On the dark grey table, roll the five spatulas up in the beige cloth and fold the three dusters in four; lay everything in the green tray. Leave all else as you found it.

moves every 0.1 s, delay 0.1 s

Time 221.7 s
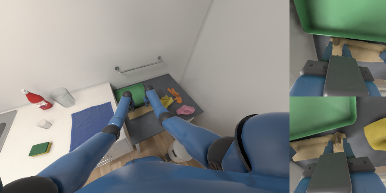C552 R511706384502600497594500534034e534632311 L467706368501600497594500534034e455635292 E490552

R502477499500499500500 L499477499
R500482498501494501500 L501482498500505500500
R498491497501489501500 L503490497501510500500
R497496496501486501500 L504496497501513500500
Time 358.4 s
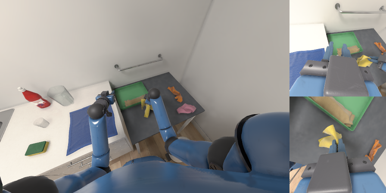C552 R508669371486591540536467587008e542650280 L443627360497546588600500503030e446654249 E490552

R498496507507485495500
R498496507507485494500
R497496507507485494500
R497496506506485494497
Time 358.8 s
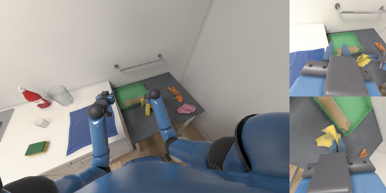C552 R507668375484587546511455589003e542650280 L443627360497546589600500503030e446654249 E490552

R497496506506485494500
R497496507507485494500
R497496507507485495505
R498496506507486495505
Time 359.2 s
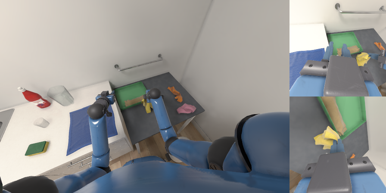C552 R505666378481584551486447583003e542650280 L443627360497546589600500503030e446654249 E490552

R498496505506488495500
R498497504504491497500
hold
R500500500500499499500
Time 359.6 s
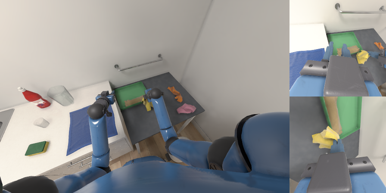C552 R504665380476581554468442575003e543650280 L443627360497546589600500503030e446654249 E490552

hold
hold
hold
hold
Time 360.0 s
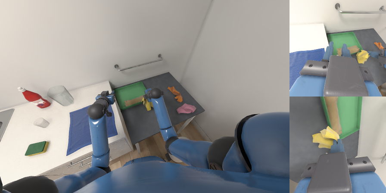C552 R504665380477581553467442574002e543650280 L443627360497546588600500503030e446654249 E490552

hold
hold
hold
hold
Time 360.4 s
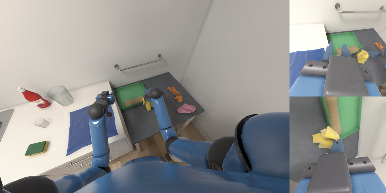C552 R504665380477581553467442574002e543650280 L443627360497546588600500503030e446654249 E490552

hold
R501496500501499501500 L504502499500503500518
R502493500502499501500 L508506499500506500500
R504489499503499501500 L511510499500510500500
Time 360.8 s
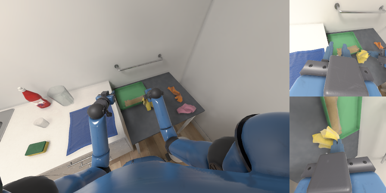C552 R504664380476581554467441574002e543650280 L444627360499546589600500501030e446654249 E490552

R505486499503499502500 L514513498500513500500
R504486499503499502500 L515514498500514500500
R504486499503498501500 L515514498500514500500
R505486500504498501500 L515514498500514500500
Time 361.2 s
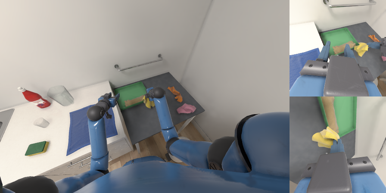C552 R506659380473578557467437571002e544651280 L449633360514547587599500484048e445654245 E490552

R505486500504499502500 L515514498500514500500
R505485499504499502500 L516514498500515500500
R505485499503499502500 L515514497500515500500
R504486499503499502500 L514514497500514499500
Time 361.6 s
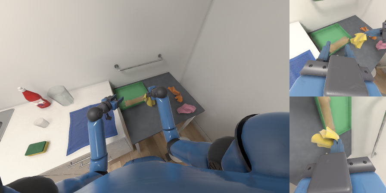C552 R508652380470574560467433566002e545651279 L456639359533547582593500463048e445654243 E490552

R504486500504498502500 L514514497500514499500
R504486499503498502500 L514514496501514499500
R504486499503499502500 L514514496501514499500
R505486500503499501500 L514514496501514499500
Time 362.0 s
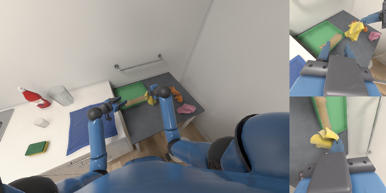C552 R510646379466570563468429562002e546651279 L463646357550546573582500443048e445654243 E490552

R505487499503499501500 L513513496501514499500
R504487499504498502500 L513513496501514499500
R504487499504498502500 L513513496501514498500
R504486500503499502500 L513514495501514498500
